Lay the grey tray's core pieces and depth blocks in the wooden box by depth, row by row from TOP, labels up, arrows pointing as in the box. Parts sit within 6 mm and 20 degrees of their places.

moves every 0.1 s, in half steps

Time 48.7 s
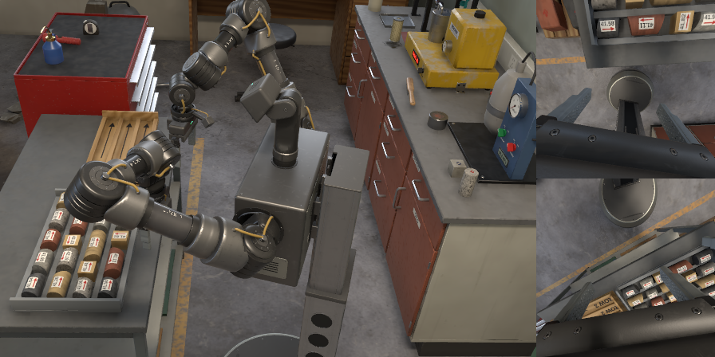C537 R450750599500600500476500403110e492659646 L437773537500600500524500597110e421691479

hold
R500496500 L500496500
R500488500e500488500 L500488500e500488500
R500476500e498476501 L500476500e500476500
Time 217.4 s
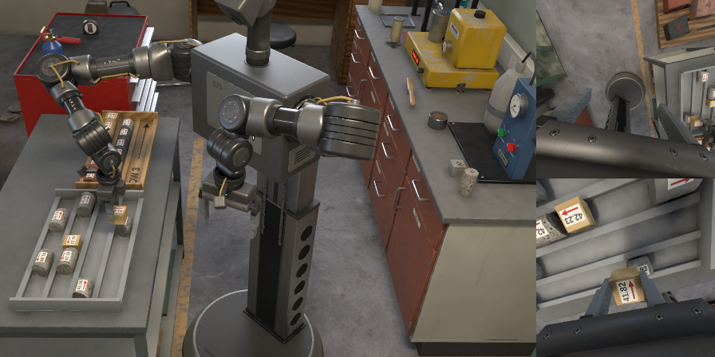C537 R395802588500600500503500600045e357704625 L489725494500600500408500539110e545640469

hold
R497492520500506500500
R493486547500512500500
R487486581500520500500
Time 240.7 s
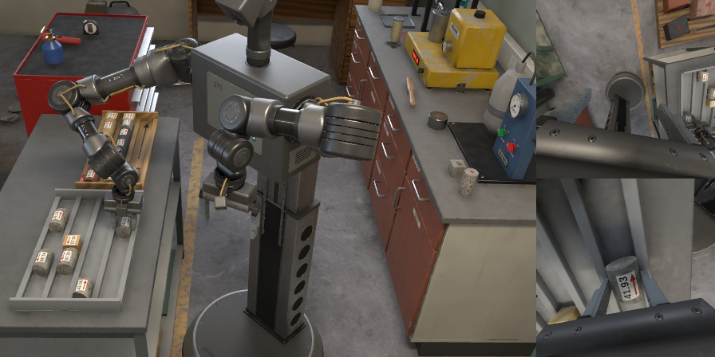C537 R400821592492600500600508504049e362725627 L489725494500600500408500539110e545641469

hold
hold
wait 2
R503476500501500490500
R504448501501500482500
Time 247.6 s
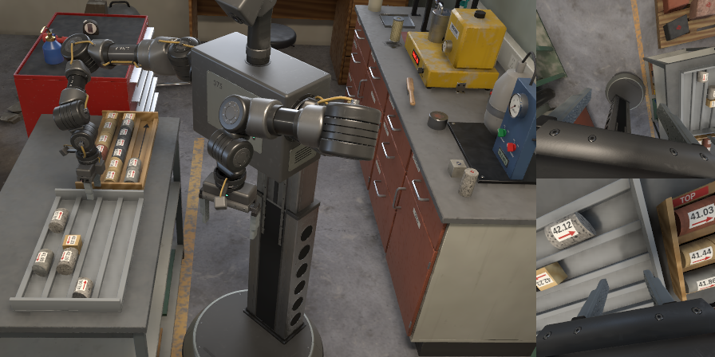C537 R371804614501600500502500600059e362707669 L489725493500600500408500539110e544640469

R466500407499432501500e473504408
R466498407499432501500
R466498407500432500500
R468500408500432500500
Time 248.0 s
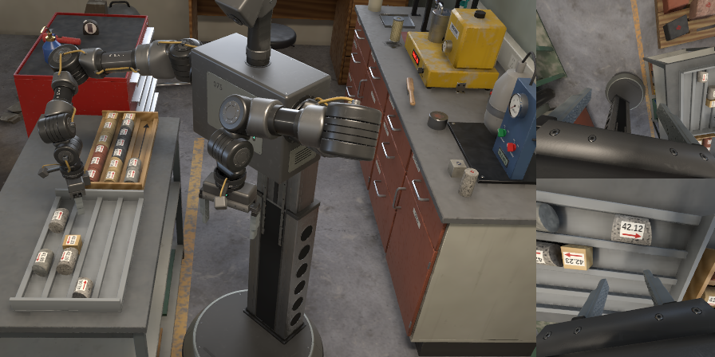C537 R365804597500600500461500592059e357708651 L489725493500600500408500539110e545640469

R468500408500432500500
R468500408499432501500
R468500408499432501500
R468498411499432501500
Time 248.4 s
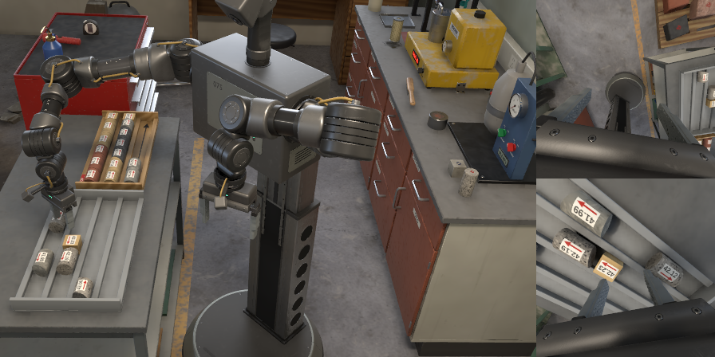C537 R358805576500600500419500558059e357709632 L489725493500600500408500539110e544640469

R468500408500432500500
R466502409500432500500
R468504411499434501500
R471510416499438501500
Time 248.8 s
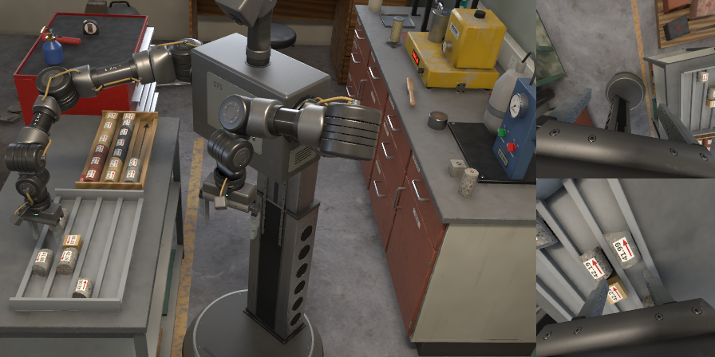C537 R351805558501600500401501515059e360708613 L489725493500600500408500539110e544640469

R478516438500454503500
R486518458499468501500
R493514482499484501500
hold
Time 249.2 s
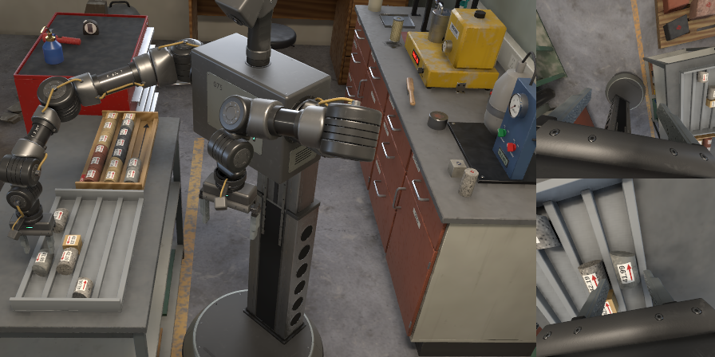C537 R349808550500600500400500495059e364709601 L489725493500600500408500539110e544640469

hold
hold
hold
R500516500
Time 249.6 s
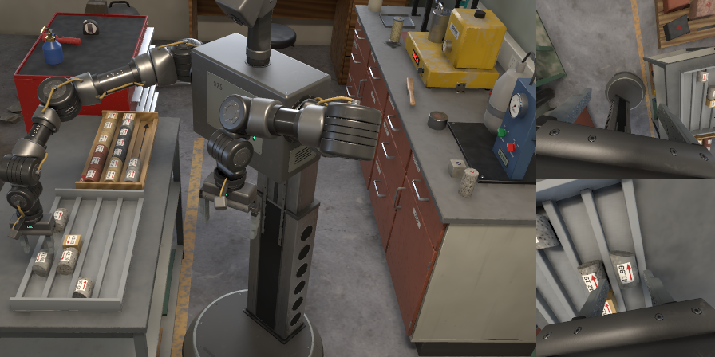C537 R348808550500600500400500496059e364709601 L489725494500600500408500539110e545640469

R500534500
R500550500
R500554500
R500544500
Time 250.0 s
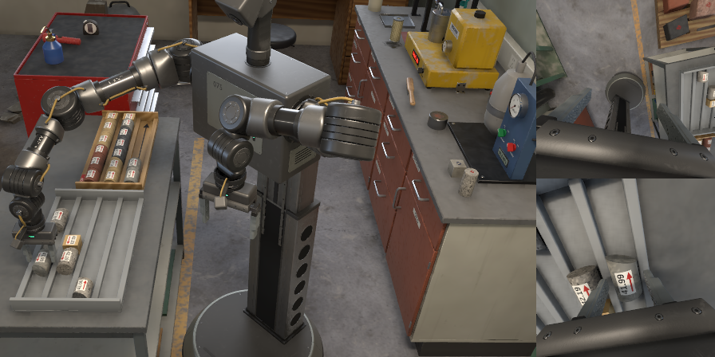C537 R348817550500600500400500496059e366715599 L489725493500600500408500539110e545640469

R500530500
R500514500
hold
hold
R500500500500500500470
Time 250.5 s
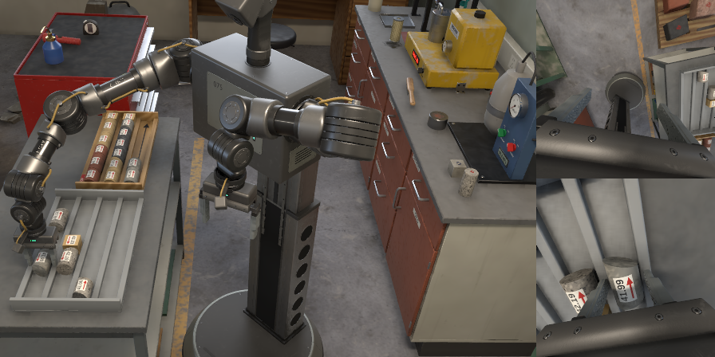C537 R348821550500600500400500496059e368718598 L489725493500600500408500539110e545640469

hold
hold
hold
hold
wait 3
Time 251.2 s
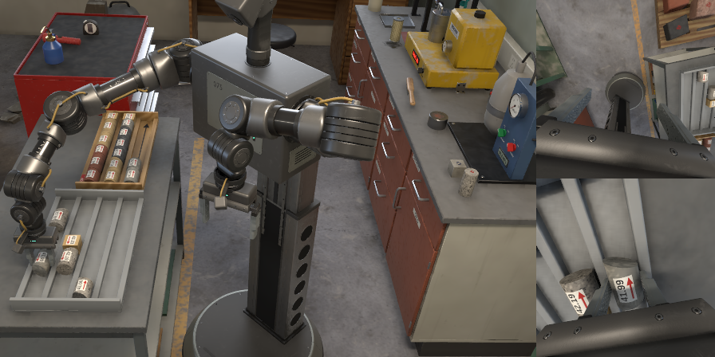C537 R348821550500600500400500496047e368718597 L489725493500600500408500539110e545640469

R500474500
R500444500
R499412499e474436517
R504402507501504499500
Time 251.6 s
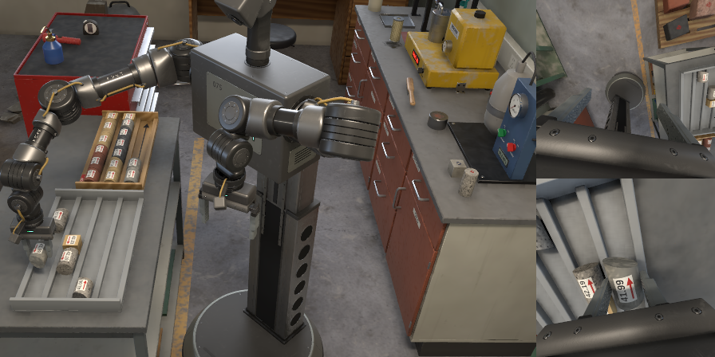C537 R348812550500600500400500496047e365711600 L489725493500600500408500539110e545640469

R514416537501524499500
R522440571501544499500
R528468596500558500500
R531486605500566500500
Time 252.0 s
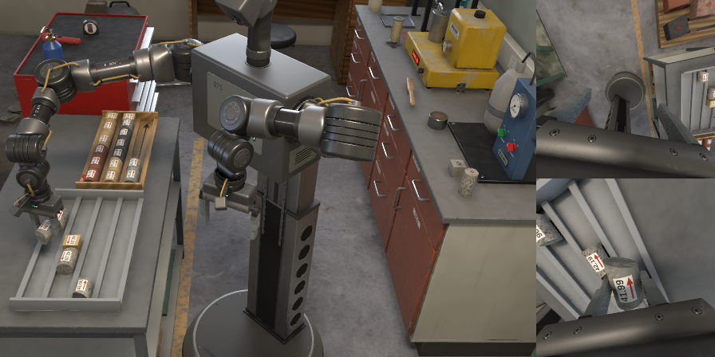C537 R353799564499600500404499527047e358704616 L489725493500600500408500539110e545640469

R533496610501570499500
R535498606501568499500
R534498605501568499500
R535498606501568499500
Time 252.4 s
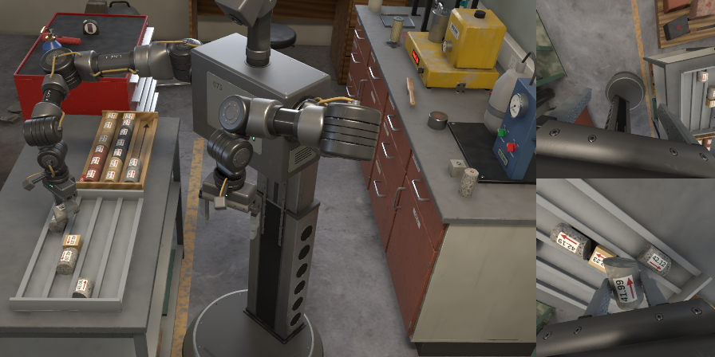C537 R359799586500600500428500569047e356705638 L489725493500600500408500539110e545640469

R534498605500568500500e507494603
R534500608500568500500e512492600
R533498608500568500500
R534498605500568497500
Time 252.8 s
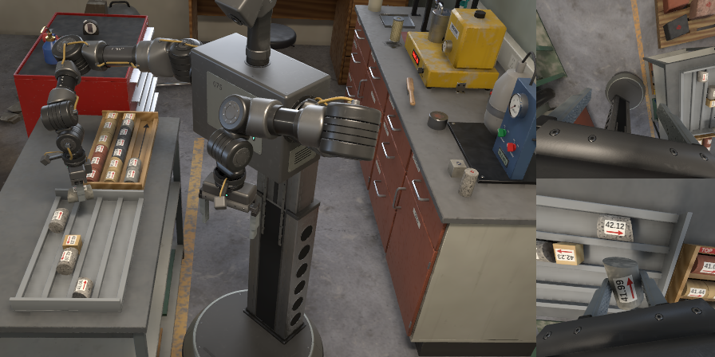C537 R366799608500600500468500595047e358704659 L489725494500600500408500539110e545640469

R535498606501568499500
R535498603500568500500
R535498603500566500500
R534498605500566500500
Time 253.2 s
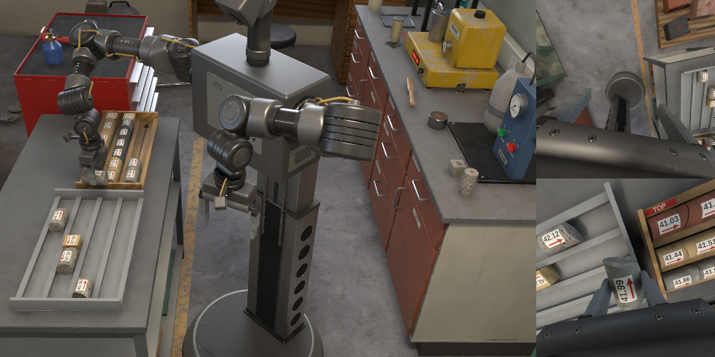C537 R373799629500600500516500599047e366702680 L489725493500600500408500539110e545640469

R534498605500568500500
R534498605501568499500
R534498605501566499500
R532498603500566500500
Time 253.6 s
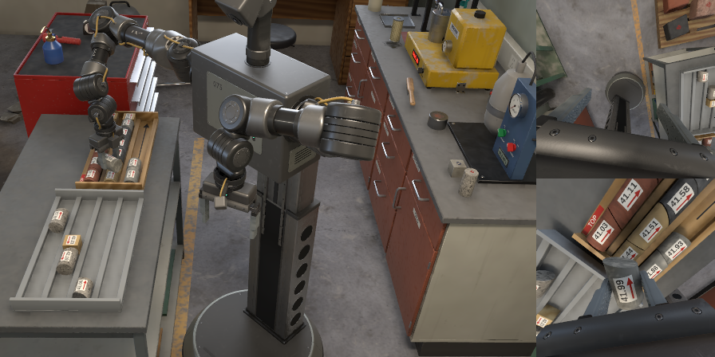C537 R379799651500600500560500580047e378696699 L489725494500600500408500539110e545640469

R534498605500566500500e582460585
R535498606500568500500e587458577
R535500603499568499500e585460565
R534502608500568500500e583458555
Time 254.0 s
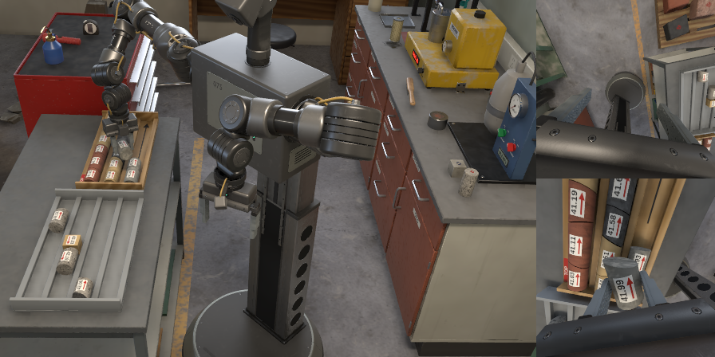C537 R386799672501600500590500543047e394688714 L489725494500600500408500539110e545640469

R531508602500566500500e580470547
R529516592500558500500
R521526569500544500500
R513530541500526500500
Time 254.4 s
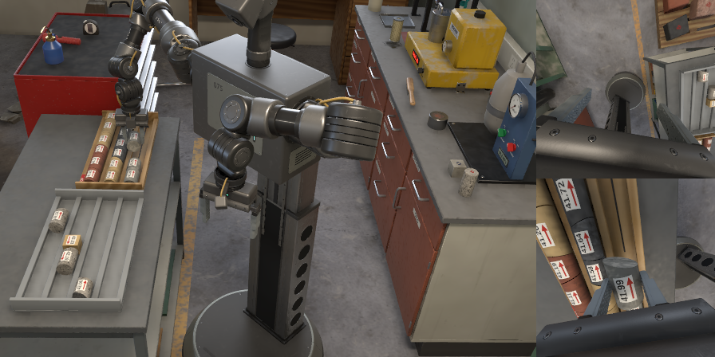C537 R391804689500600499600500507047e408683722 L489725494500600500408500539110e545641470

R506522517501512499500
hold
R500498500
hold
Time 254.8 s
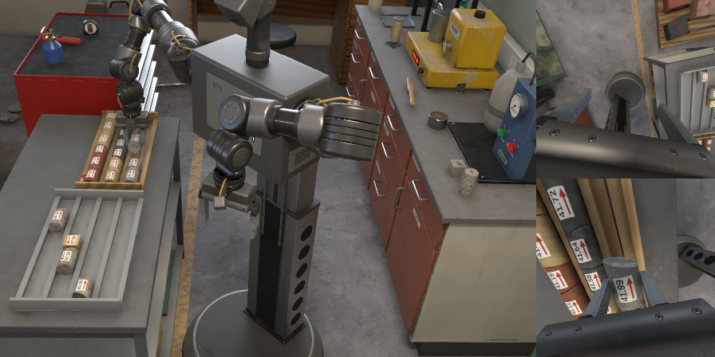C537 R392806690501600500600499504047e407684722 L489725493500600500408500539110e545641470

hold
hold
R499510499500500503500
R500522497
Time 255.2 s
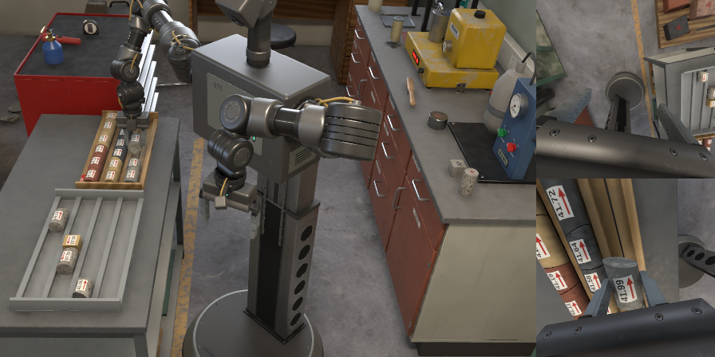C537 R392807690500600500600500504047e407684721 L489725494500600500408500539110e545641470

R501532499
R501536499
R501540499
R500540497e453520473
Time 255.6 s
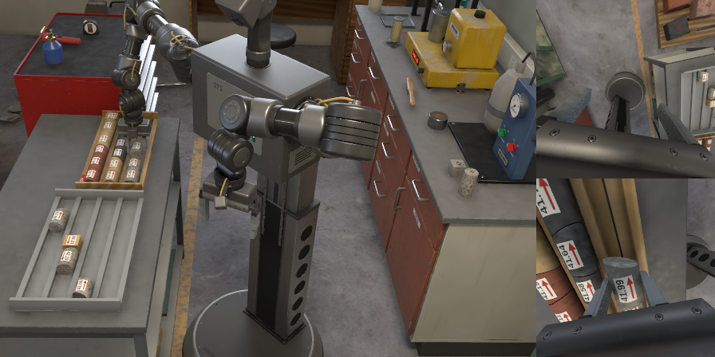C537 R392815690500600500600500504047e401689719 L489725494500600500408500539110e545641470

R500534497e449516469
R501528496e456512470
R500518497e472512477
R501510499e479508484
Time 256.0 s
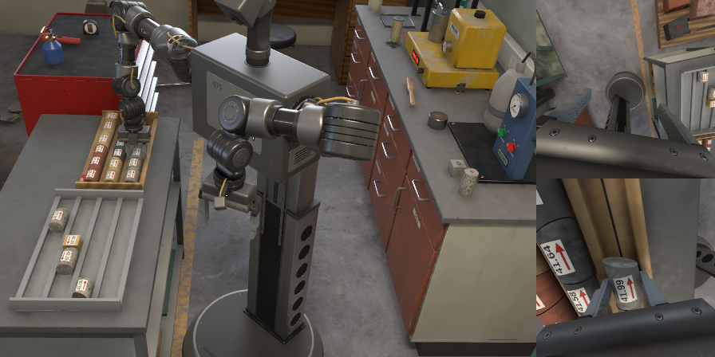C537 R392821689500600500600500504047e392692713 L489725493500600500408500539110e544640469

R503504500e489502491
Re496502496
hold
hold
hold
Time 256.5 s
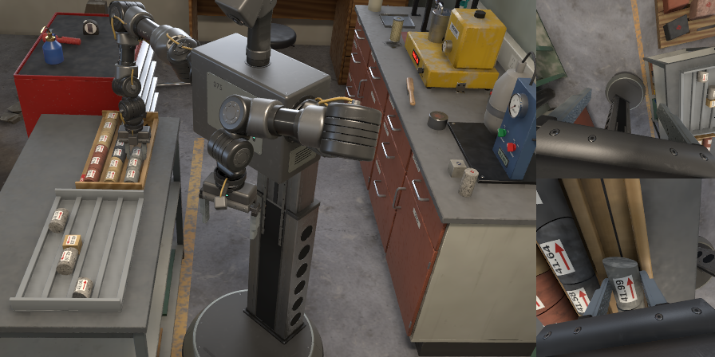C537 R392821689499600500600501504047e391692712 L489725493500600500408500539110e545641469

R500498500500500500500
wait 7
R500500500500500500512
hold
hold
hold
hold
hold
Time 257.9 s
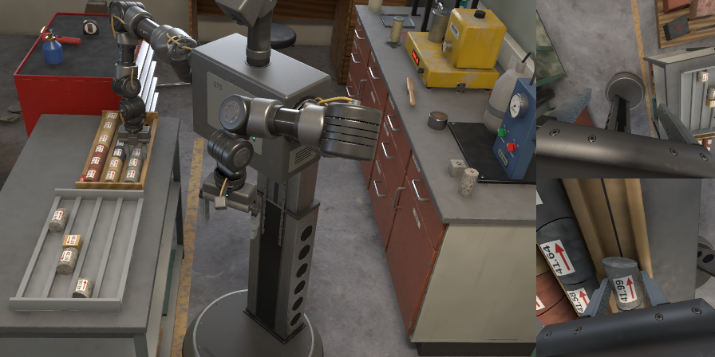C537 R391821689499600500600501504057e391692712 L489725493500600500408500539110e545641469

hold
hold
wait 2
R503482500
R503462500500502497500e523470514
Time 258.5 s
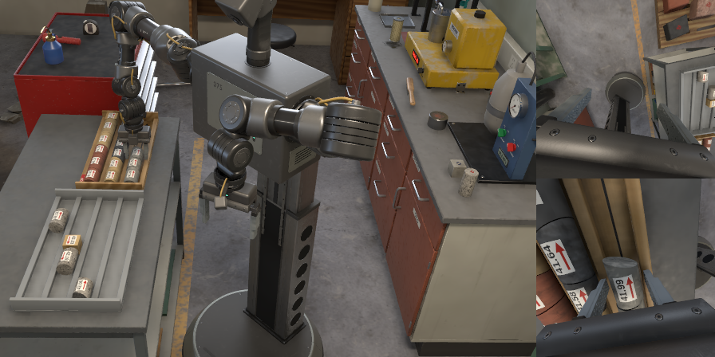C537 R392821689499600500600501504059e392691713 L489725493500600500408500539110e545641469

R504442501e528454517
R503432494e531450517
R497440460e518468510
R490456422e490498493
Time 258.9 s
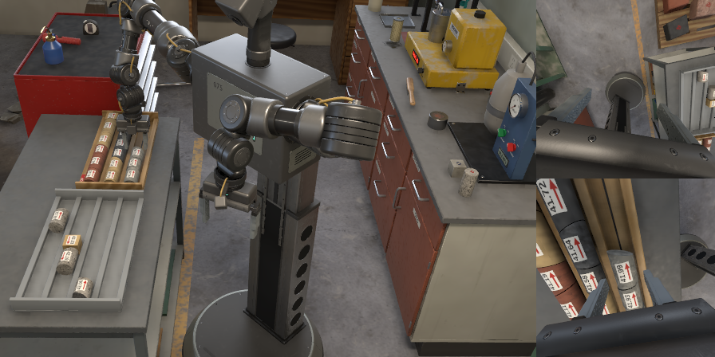C537 R392808687500600500600500503059e398683716 L489725494500600500408500539110e545640469

R488476388e452526469
R486490373e432550452
R486498364
R488500366
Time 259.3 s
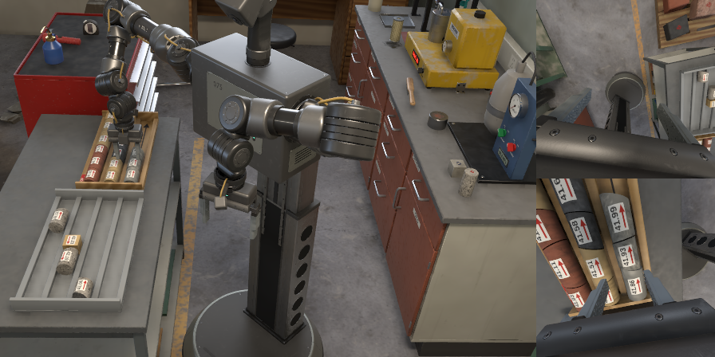C537 R389805663500600500600500503059e386691707 L489725493500600500408500539110e545641469

R491498363
R491500363
R491500363
R491500363
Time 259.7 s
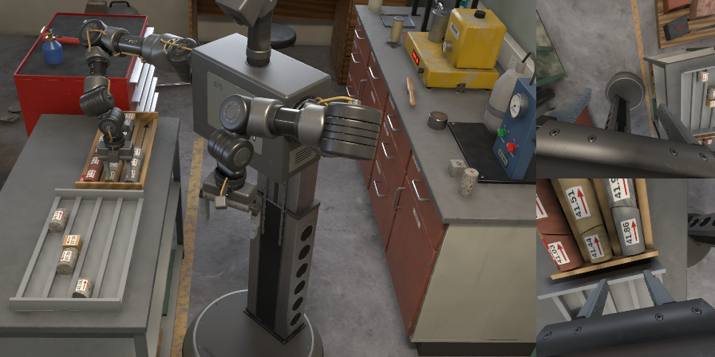C537 R387805635500600500600500503059e369705686 L489725494500600500408500539110e545640469

R493500363e438538353
R493500366e451526351
R493500366e465522354
R496500363e477520357
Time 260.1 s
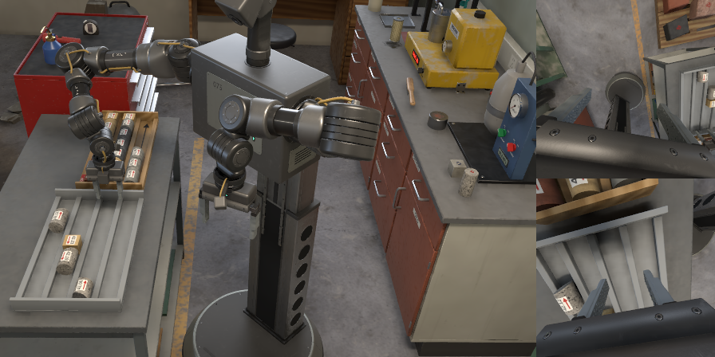C537 R386805607501600500600499503059e359711656 L489725493500600500408500539110e545640469

R496500363e485502354
R496498366e495490359
R496498366e505492368
R498500364
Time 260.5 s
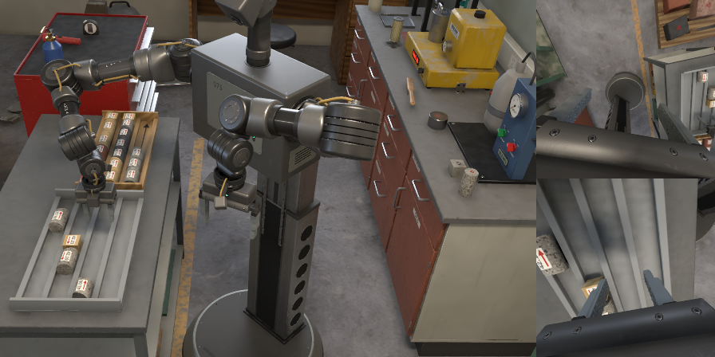C537 R385805579501600500600499503059e358711628 L489725493500600500408500539110e545640469

R499500366
R498498367
R499498363
R501502364
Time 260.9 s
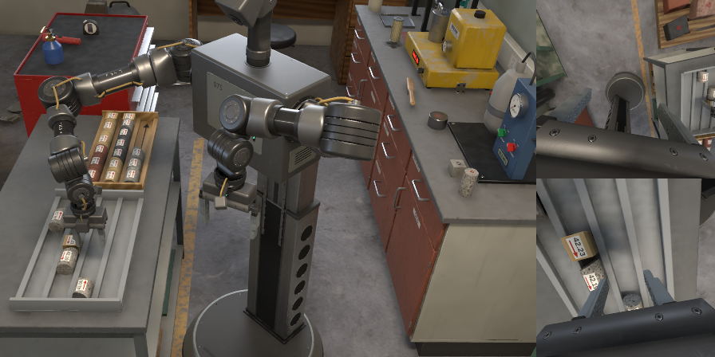C537 R385805555501600500600499503059e364712603 L489725493500600500408500539110e545640469

R501504370
R500508384e560498396
R500516412
R499520442
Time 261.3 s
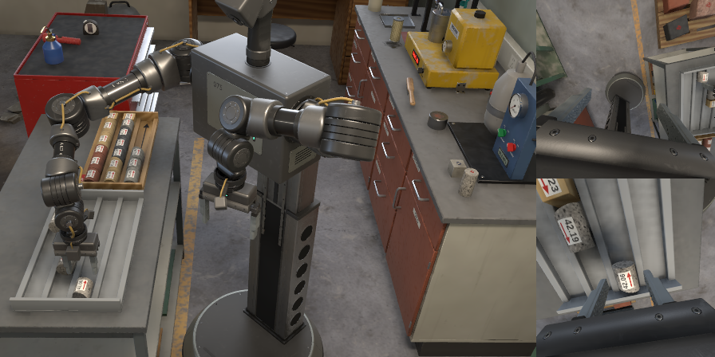C537 R385807528501600500600499503059e376712582 L489725493500600500408500539110e544640469

R497516475
R499506493
hold
hold
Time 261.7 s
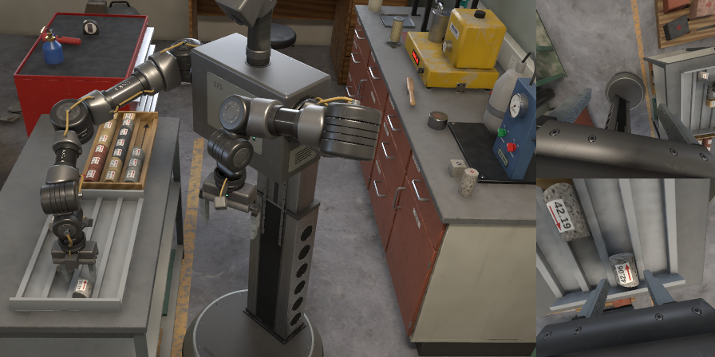C537 R385809525501600500600499503059e378714579 L489725494500600500408500539110e544640469

hold
R499516499500498503500
R497532500
R497550503501498501500
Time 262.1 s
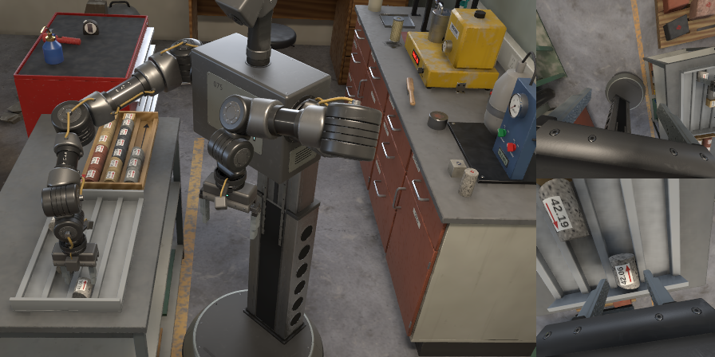C537 R385811524500600500600500504059e379716579 L489725493500600500408500539110e545640469

R497554503
R500546500
R501530499
R500516500
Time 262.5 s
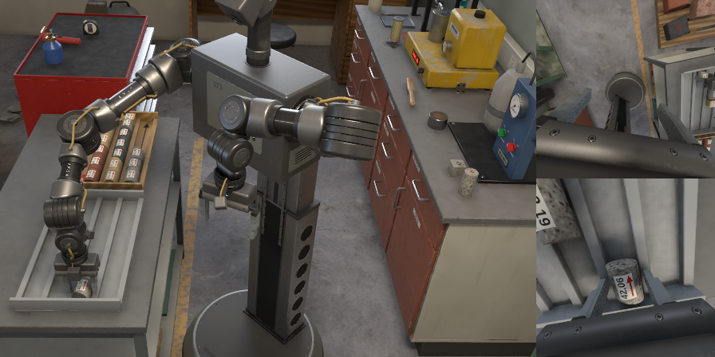C537 R385821525500600500600500504059e383721577 L489725493500600500408500539110e545640469

hold
hold
R500498500500500500470
hold
hold
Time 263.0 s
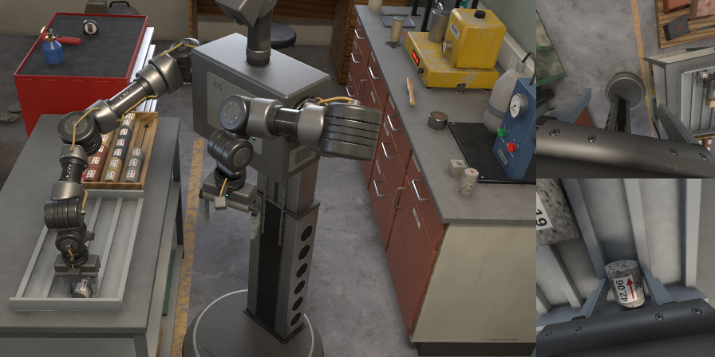C537 R384821525500600500600500504059e383722577 L489725493500600500408500539110e545640469

hold
hold
hold
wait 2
R500474500499500499500
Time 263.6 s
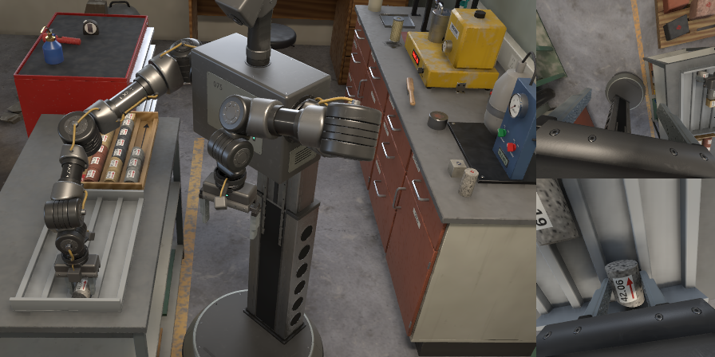C537 R385821525500600500600500504047e383722577 L489725493500600500408500539110e545640469

R500446500
R500416500
R503404508e466438520
R500414545e449444548
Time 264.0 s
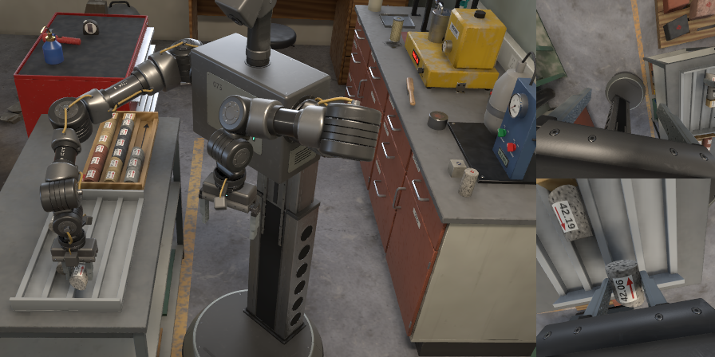C537 R385805526500600499600500504047e377713580 L489725493500600500408500539110e545640469

R501440589e436444575
R501468623e433464597
R501486637e439480611
R502496641e449496616
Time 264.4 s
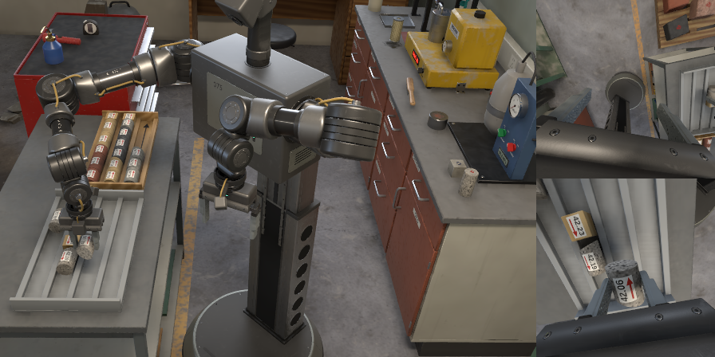C537 R385799550500600499600500504047e365705598 L489725494500600500408500539110e545641469

R504500640e457500619
R507500640e464500623
R505500639e473498623
R504498640e481496626
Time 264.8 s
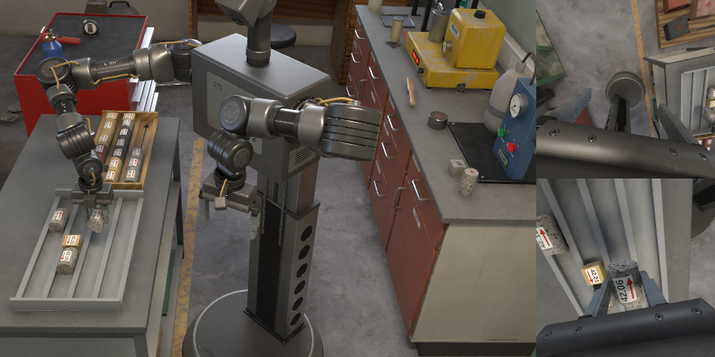C537 R385799578500600499600500504047e357705623 L489725493500600500408500539110e545641469

R505500641e490496629
R506500640e499496633
R506500640e509498643
R507498637e521492646
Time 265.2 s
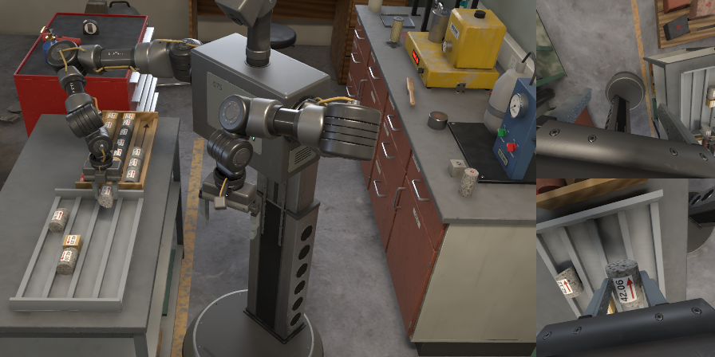C537 R386799603500600499600500504047e357705650 L489725493500600500408500539110e545641469

R507498634500500500500e535488649
R507498637
R508498639
R508498639
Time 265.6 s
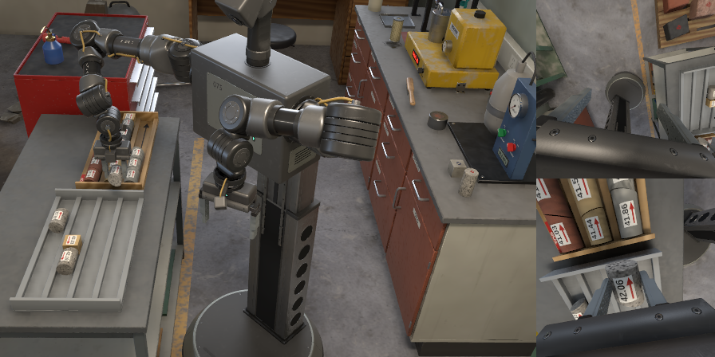C537 R387799634500600499600500505047e367702682 L489725493500600500408500539110e545641469

R507498640
R507498637
R508498639
R508498636500500500500
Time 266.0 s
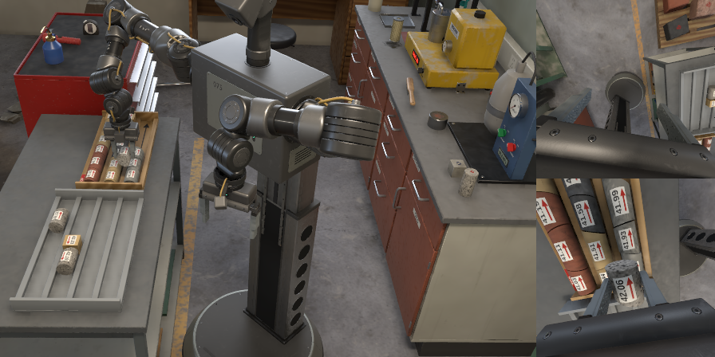C537 R389799663500600499600500504047e388692709 L489725494500600500408500539110e545641469

R508498639e618450582
R508498639e620460570
R508502636
R508510630
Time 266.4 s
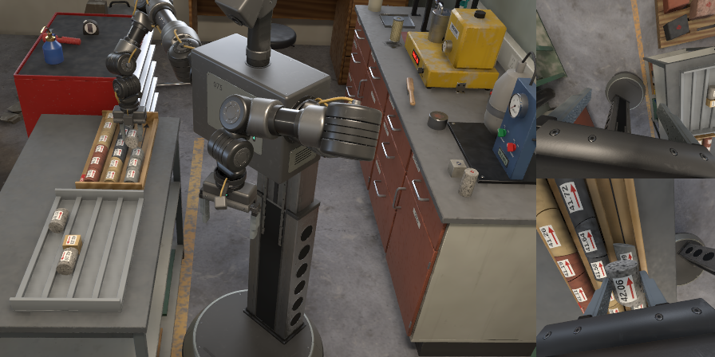C537 R390799691500600499600500504047e411683723 L489725494500600500408500539110e545641469

R508518619
R505528585
R503534551e513518507
R501524521
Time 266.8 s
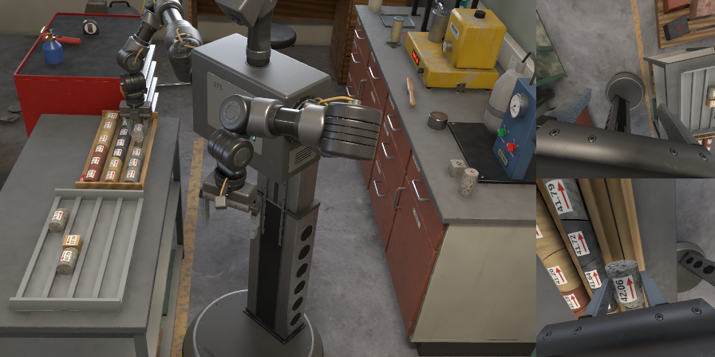C537 R391806706500600499600500504047e419683727 L489725494500600500408500539110e545641469

hold
hold
R501496499
hold
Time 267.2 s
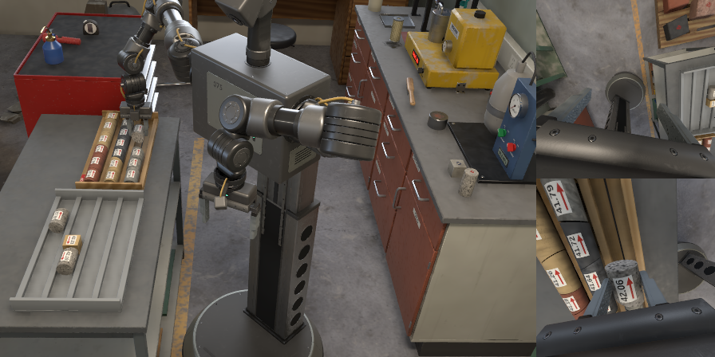C537 R391806707500600500600500504047e419684727 L489725493500600500408500539110e545640469

R500504500
R499518499
R499534499500502500500
R500546497
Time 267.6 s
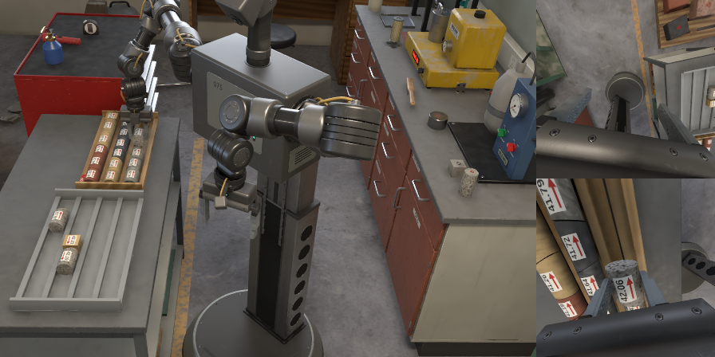C537 R391810706500600500600500504047e417687726 L489725494500600500408500539110e545640469

R500548497
R500546497
R496532501501500501500e513542504
R497522500e571572523
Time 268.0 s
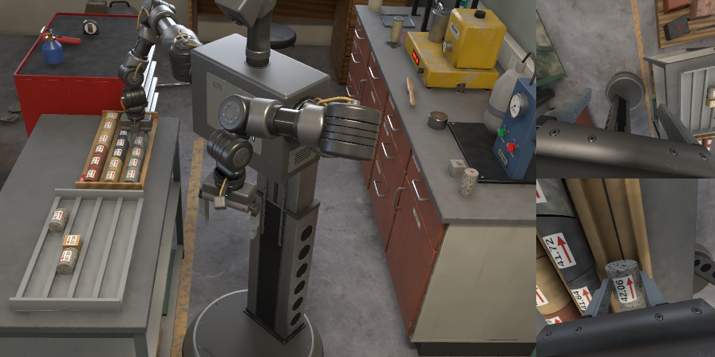C537 R390820706500600500600500504047e414694725 L489725493500600500408500539110e545641469

R504514496500500500500e585580523
R509506494e549548510
hold
hold
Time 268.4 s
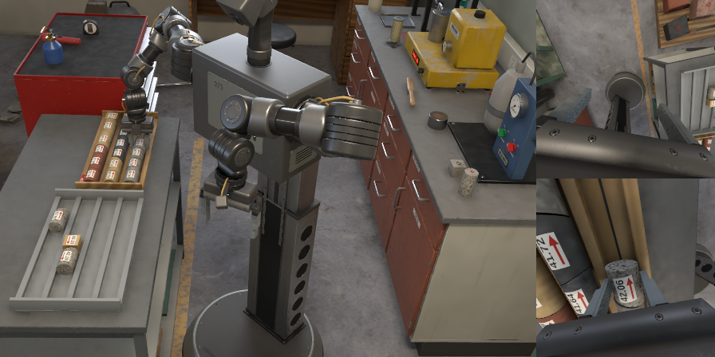C537 R391821706500600500600500504047e425705728 L490725494500600500408500539110e545641469

hold
R499502499500500500512
hold
hold
